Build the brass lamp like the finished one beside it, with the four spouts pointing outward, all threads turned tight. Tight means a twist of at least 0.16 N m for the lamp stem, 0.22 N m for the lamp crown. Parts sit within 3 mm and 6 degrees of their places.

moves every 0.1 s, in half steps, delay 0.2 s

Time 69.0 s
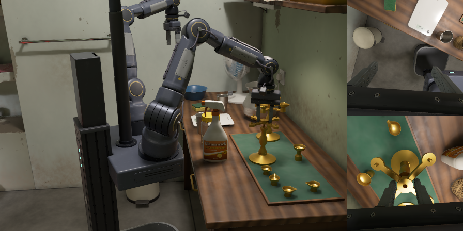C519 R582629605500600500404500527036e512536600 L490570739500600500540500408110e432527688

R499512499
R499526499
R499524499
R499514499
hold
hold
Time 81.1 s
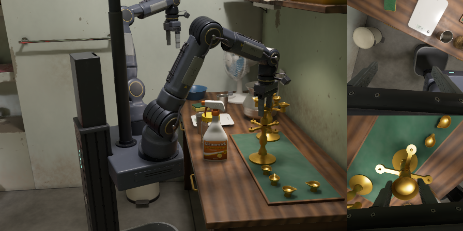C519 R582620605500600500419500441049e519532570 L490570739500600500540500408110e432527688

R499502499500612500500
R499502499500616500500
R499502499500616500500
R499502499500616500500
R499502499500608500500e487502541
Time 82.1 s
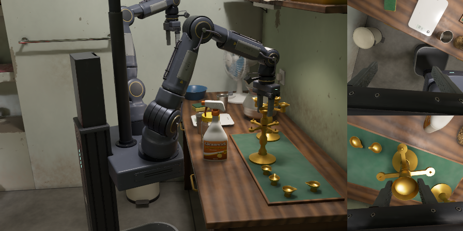C519 R582620605500600500453500588049e514531582 L490570739500600500540500408110e432528688

hold
hold
hold
hold
hold
R497496500500474500500e497500511
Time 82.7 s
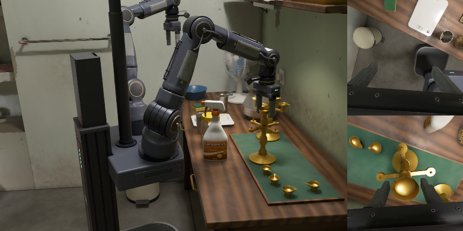C519 R582621605500600500453500588062e514531582 L490570739500600500540500408110e432528688

R499496499500428500500
R499496499500398500500
R500496497500388500500
R499498499500386500500
R499498499500386500500
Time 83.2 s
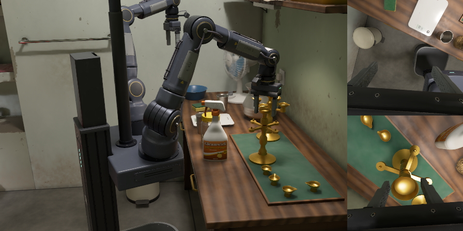C519 R582621606500600500408500540062e515531579 L490570739500600500540500408110e432527688

R499498499500388500500
R499498499500388500500
R499500499500386500500
R497500497501386501500
R497498497501388501500
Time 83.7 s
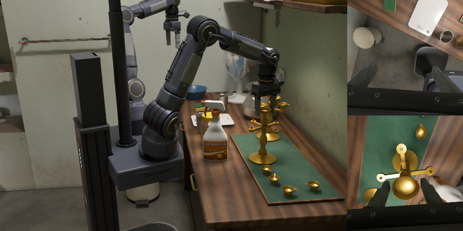C519 R582620606500600499422500437062e518531572 L490570739500600500540500408110e432527688

R500498497500386500500
R499500499500386500500
R499500499500384500500
R499498499500386500500
R499498499500386500500
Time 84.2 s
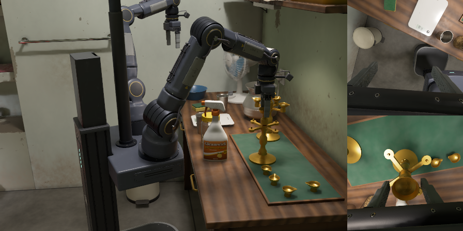C519 R582620605500600500518500402062e521533566 L490570739500600500540500408110e432527688

R499498499500386500500
R499500499500386500500
R499500499500386500500
R499500499500386500500
R499498499500386500500
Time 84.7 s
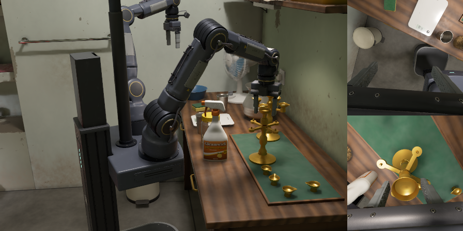C519 R582620606500600500595500470062e523534561 L490570739500600500540500408110e432527688

R499498499500388500500
R499498499500386500500
R499500499500388500500
R499500499500386500500
R499500499500384500500
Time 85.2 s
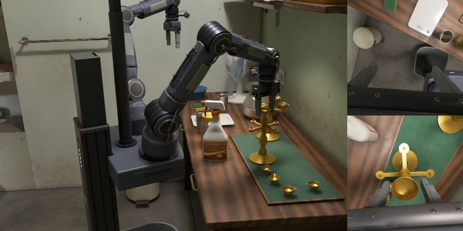C519 R582620605500600500572500570062e526536557 L490570739500600500540500408110e432527688

R499498499500386500500
R499498499500386500500
R499500499500388500500
R499500499501386501500
R499498499500412500500e514516480
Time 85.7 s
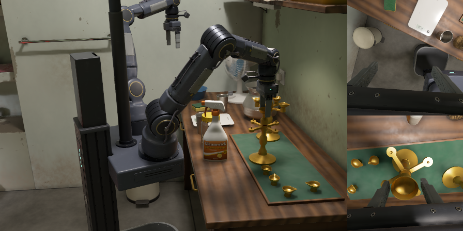C519 R582620605500600500471500596062e529539553 L490570739500600500540500408110e432527688

R499498499500458500500
hold
hold
R499498499500500500500
hold
hold
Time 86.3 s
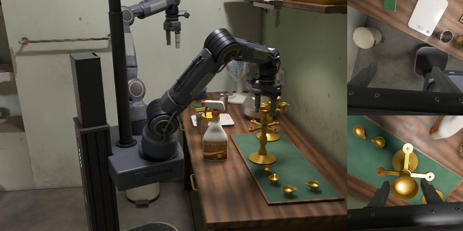C519 R582620605500600500436500577062e531541550 L490570739500600500540500408110e432528688

R499500499500500500460
R499500499500500500460
R499498499501500499460
hold
R496498499500500500460
R499500499500500500490
R499500499500526500490
R499502499500572500490
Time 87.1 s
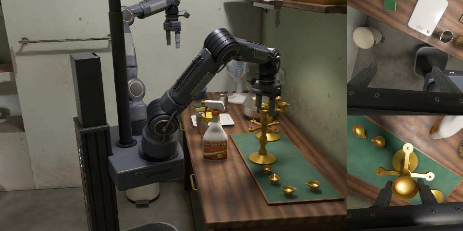C519 R582620605500600500436500577049e530541550 L490570739500600500540500408110e432528688

R497502500500604500500
R497504500500612500500
R497504500500612500500
R497504500500614500500
R497504500500616500500
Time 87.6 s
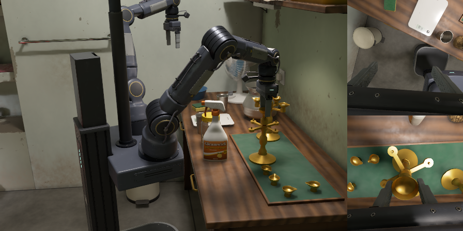C519 R582620605500600500509500600049e528539553 L490570739500600500540500408110e432528688

R497504500500612500500
R497504500500614500500
R497504500500616500500
R499504501500614500500
R499504501500614500500
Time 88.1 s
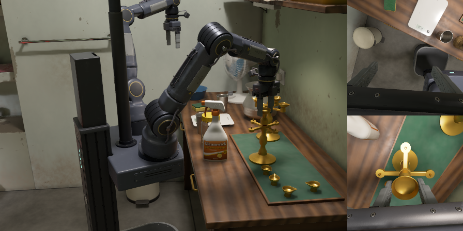C519 R582620605500600500592500538049e525536558 L490570739500600500540500408110e432528688

R499504501500614500500
R499504501501616499500
R499504501501616499500
R500504500500614500500
R500504500500614500500
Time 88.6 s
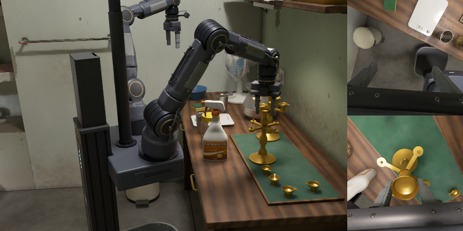C519 R582621605500600500577500437049e523534562 L490570739500600500540500408110e432528688

R500504500500616500500
R500504500500614500500
R500504500500616500500
R500504500500614500500
R501504499500614500500
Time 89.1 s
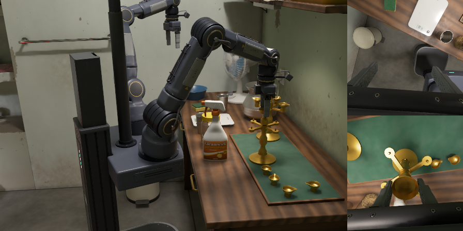C519 R582621605500600500481500402049e520532567 L490570739500600500540500408110e432528688

R501504499499614499500
R500504497499614499500
R500504497500616500500
R499504499500616500500
R499504499500616500500
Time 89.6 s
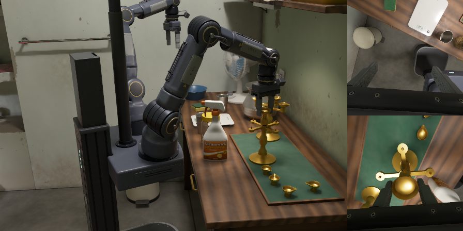C519 R582621606500600500404500471049e518531573 L490570739500600500540500408110e432528688

R499504499500614500500
R499504499500614500500
R497504497500616500500
R497504497500590500500e486502542
R499504499500542500500
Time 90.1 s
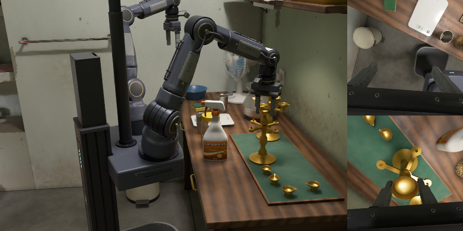C519 R582621606500600500429500571049e514531581 L490570739500600500540500408110e432528688

hold
R497504497500502500500
hold
hold
R497504500499500501513
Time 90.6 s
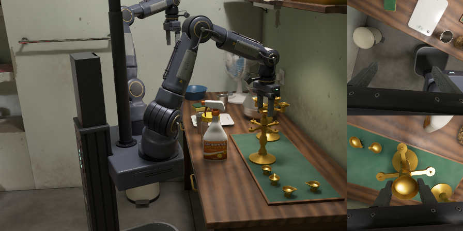C519 R582621605500600500454500589049e513531585 L490570739500600500540500408110e432528688

hold
hold
hold
hold
R497498497
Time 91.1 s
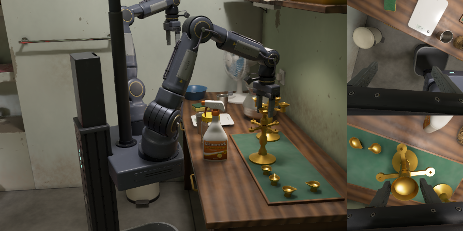C519 R582621606500600500454500589062e513531585 L490570739500600500540500408110e432528688

R497498497501474499500
R500498497501428499500
R500496497500396500500
R499494499500388500500
R499496499500388500500
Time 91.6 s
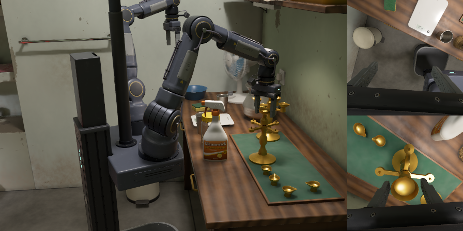C519 R582621605500600500419500558062e514531581 L490570739500600500540500408110e432528688

R499498499500386500500
R499500499500388500500
R499500499500388500500
R499500496500388500500
R499498499500388500500
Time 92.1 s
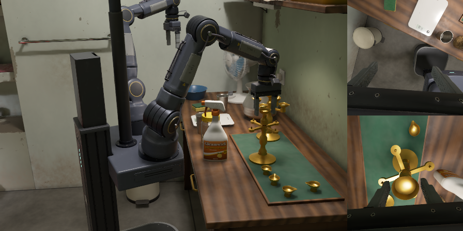C519 R582621606500600500411500455062e517531573 L490570739500600500540500408110e432528688

R499498499501384501500
R499498499500388500500
R500500497500388500500
R499500499500386500500
R499498499500388500500
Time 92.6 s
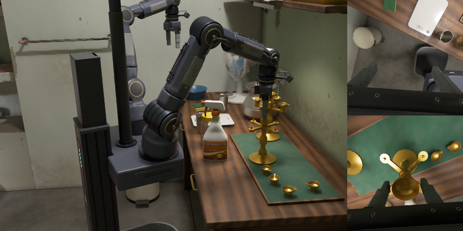C519 R582621605500600500498500400062e520532567 L490570739500600500540500408110e432528688

R499498499500386500500
R499500499500386500500
R499500499500388500500
R499498499500388500500
R499498499500388500500
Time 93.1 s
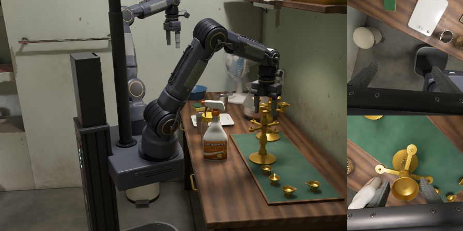C519 R582621605500600500587500451062e523534562 L490570739500600500540500408110e432528688

R499500499500388500500
R497500497500386500500
R499498499500386500500
R499498499500388500500
R499500499500386500500
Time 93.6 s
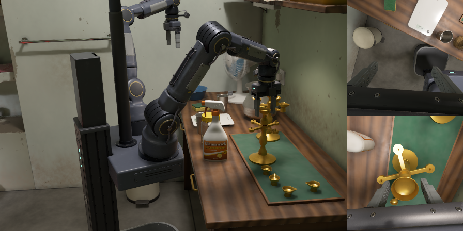C519 R582621605500600500585500553062e526536557 L490570739500600500540500408110e432528688

R499500499500386500500
R499500499500388500500
R497498500501388501500
R499498499500390500500
R499498499501396499500
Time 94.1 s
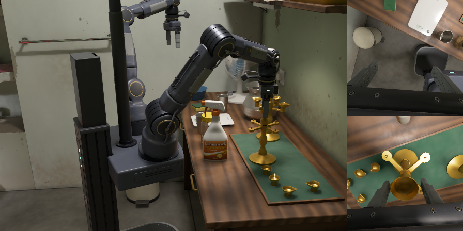C519 R582621605500600500493500600062e528539553 L490570739500600500540500408110e432528688

R499500499500414500500e513512482
R499498499500448500500
hold
hold
R499500499500500500460
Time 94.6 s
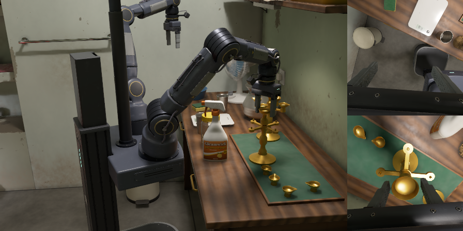C519 R582621605500600500436500577062e531541550 L490570739500600500540500408110e432527688

R499500499500500500460
R499498499500502500460
R497498500500502500460
R499498499500500500490
R499500499500528500490
R499500499500576500490
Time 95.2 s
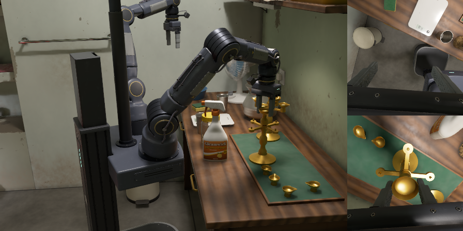C519 R582621605500600500436500577047e531541550 L490570739500600500540500408110e432527688

R499502499500606500500
R497502500500614500500
R497504500500612500500
R497504500500612500500
R497504500500616500500
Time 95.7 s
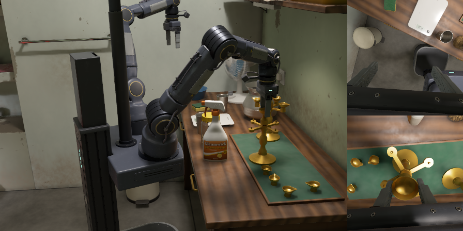C519 R582621605500600500511500599047e528538554 L490570739500600500540500408110e432527688

R497504500500614500500
R497504500500612500500
R497504500500612500500
R497504500500614500500
R499504501500612500500
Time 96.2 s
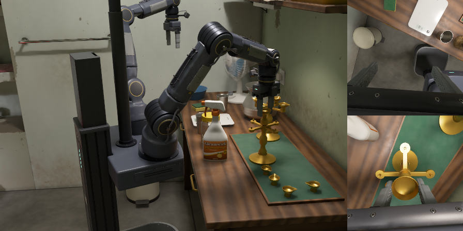C519 R582621605500600500593500536047e525536558 L490570739500600500540500408110e432527688

R499504501500612500500
R499504501500614500500
R500504500500612500500
R500504500500616500500
R500504500500614500500
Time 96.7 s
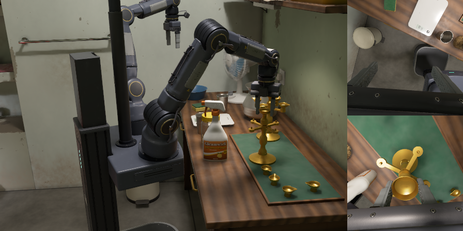C519 R582621605500600500576500435047e523534563 L490570739500600500540500408110e432527688

R500504500500614500500
R500504500500612500500
R500504500500614500500
R499504499500612500500
R499504499500612500500
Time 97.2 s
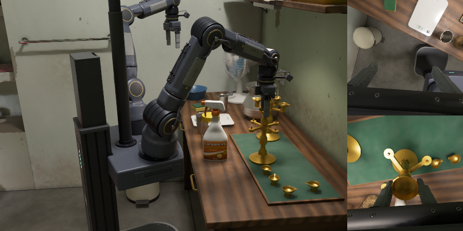C519 R582621605500600500478500402047e520532568 L490570739500600500540500408110e432527688

R500504500500614500500
R499502499500614500500
R499504499500612500500
R499504499500614500500
R499504499499614499500
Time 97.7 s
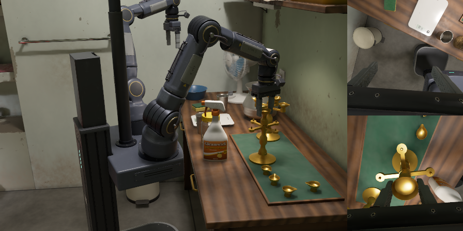C519 R582621606500600500404500474047e517531574 L490570739500600500540500408110e432527688

R499504499499614499500
R499504499500614500500
R499504499500616500500
R499504499500586500500e487504538
R499502499500536500500
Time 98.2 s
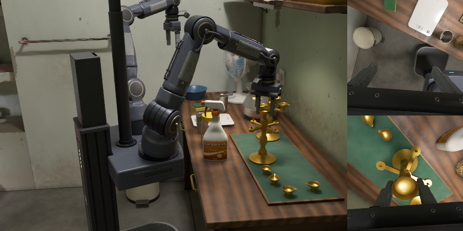C519 R582621605500600500431500573047e514531582 L490570739500600500540500408110e432527688

hold
hold
R499502499500498500515
hold
hold
hold
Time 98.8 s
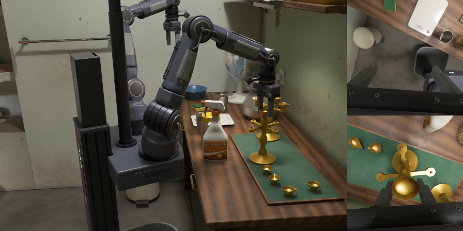C519 R582621605500600500454500589047e513531585 L490570739500600500540500408110e432527688

hold
hold
R497500497500490500500
R497498497500448500500
R499496499500406500500
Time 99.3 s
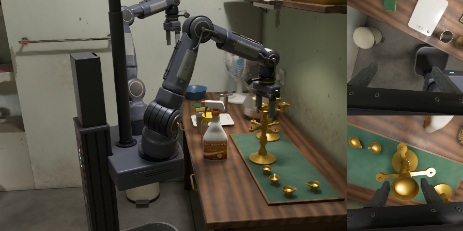C519 R582622605500600500451500587062e513531585 L490570739500600500540500408110e432527688

R499496499500388500500
R499498499500386500500
R499498499500386500500
R500498497500388500500
R499498499500386500500
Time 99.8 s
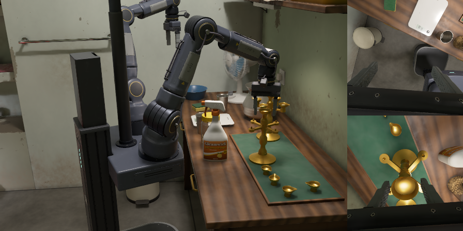C519 R582621606500600500400500507062e516531577 L490570739500600500540500408110e432527688

R499498499500386500500
R497500497501386501500
R497500497501388501500
R499498499500386500500
R499498499500388500500
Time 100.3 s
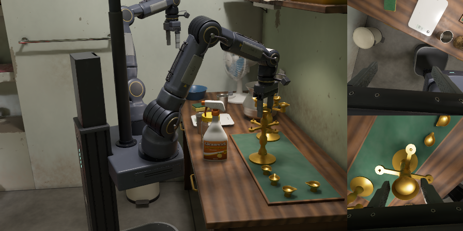C519 R582621605500600500448500414062e519532570 L490570739500600500540500408110e432527688

R499500499500388500500
R499500499500388500500
R499498499500386500500
R499498499500388500500
R499500499500386500500
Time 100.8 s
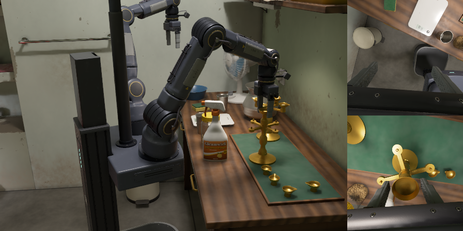C519 R582621605500600500551500414062e522533564 L490570739500600500540500408110e432527688

R499500499500384500500
R499498499501384501500
R499498499500388500500
R499500499500386500500
R499500499500388500500
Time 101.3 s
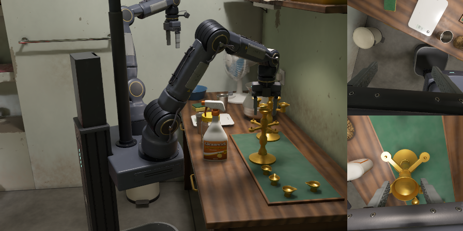C519 R582621605500600500600500505062e524535560 L490570739500600500540500408110e432527688

R499498499500386500500
R499498499500386500500
R499500499500384500500
R499500499500384500500
R499500499500386500500
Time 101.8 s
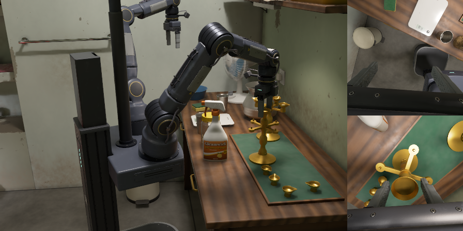C519 R582621605500600500543500590062e527537555 L490570739500600500540500408110e432527688

R499498499500390500500
R499498499501396501500
R499498499501402501500
R499498499500436500500e510512484
R499498499501474499500
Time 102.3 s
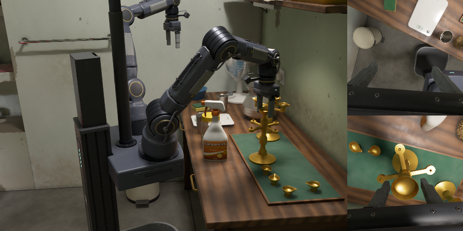C519 R582621605499600500446500584062e530540551 L490570739500600500540500408110e432527688

hold
R497500500500500500500
R499500499500500500460
R499498499500500500460
R499498499500500500460
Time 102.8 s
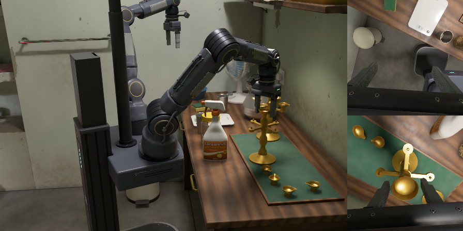C519 R582621605500600500436500577062e531541550 L490570739500600500540500408110e432528688

hold
hold
R499498499500500500460
R499498499500502500490
R499500499500534500490
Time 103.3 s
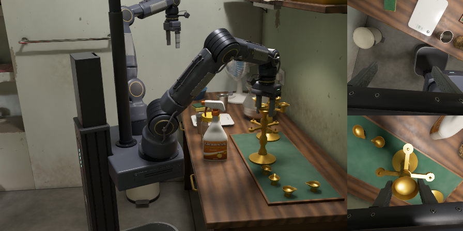C519 R582621605500600500436500577049e531541550 L490570739500600500540500408110e432528688

R499502499500580500490
R499504499500606500500
R499506499500616500500
R499508499500616500500
R499508499500614500500
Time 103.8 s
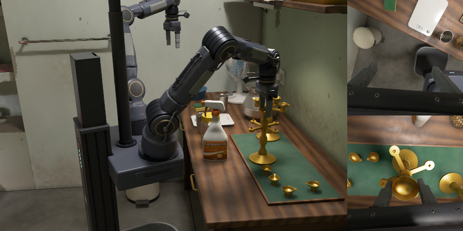C519 R582621605500600500503500600049e529539553 L489570739500600500540500408110e432527688

R499508499500614500500
R499508499500614500500
R497508500499614501500
R497508500499614501500
R499506499500614500500
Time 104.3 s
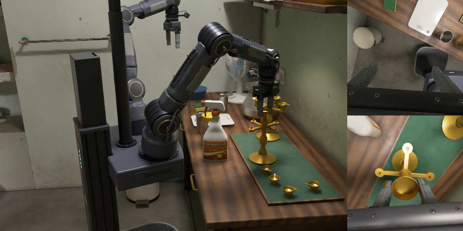C519 R582621605500600500589500545049e526536557 L490570739500600500540500408110e432528688

R499506499500616500500
R499506499500616500500
R499506499500614500500
R500506500500616500500
R500506500500612500500
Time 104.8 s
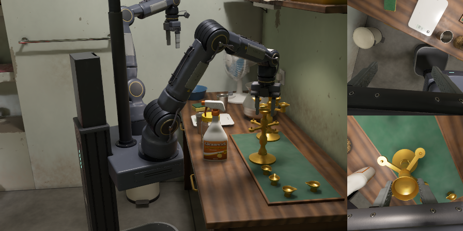C519 R582621605500600500581500442049e523534562 L490570739500600500540500408110e432528688

R499508499500616500500
R499508499500614500500
R500506500500616500500
R499506499500616500500
R499508499500616500500
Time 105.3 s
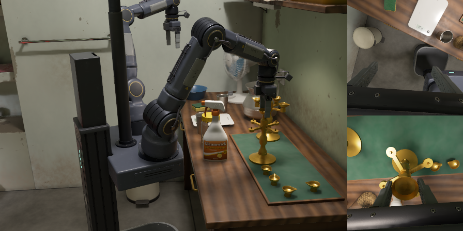C519 R582621605500600500488500401049e521533567 L490570739500600500540500408110e432528688

R499508499500616500500
R499506499500616500500
R499506499500614500500
R499506499500616500500
R499506499500612500500
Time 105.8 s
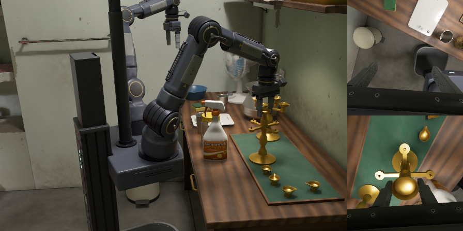C519 R582621605500600500406500465049e518532573 L490570739500600500540500408110e432528688

R499506499500594500500
R499506499500570500500
R499506499500552500500
R499506499500546500500
R499506499500540500500
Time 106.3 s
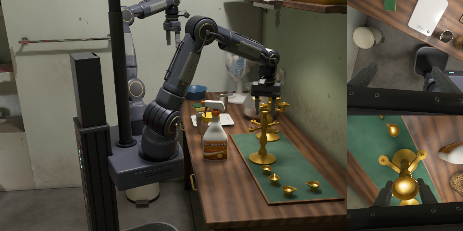C519 R582622606500600500409500541049e516531578 L490570739500600500540500408110e432528688

R497504497500534500500
R497504497500524500500
hold
hold
R497502497500514500500
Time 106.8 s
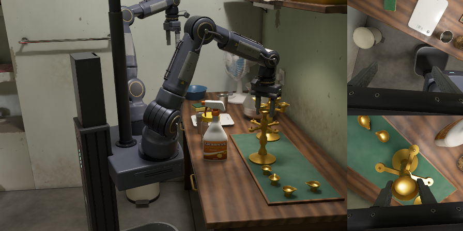C519 R582622606500600500422500563047e515531580 L490570739500600500540500408110e432528688

R497504497500522500500
R497504497500518500500
hold
hold
R499504499499502501519
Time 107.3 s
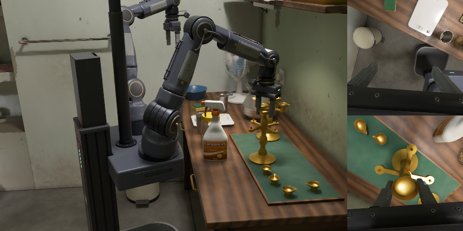C519 R582622605500600500429500570047e515531581 L490570739500600500540500408110e432528688

hold
R499504499500502500500
hold
hold
hold
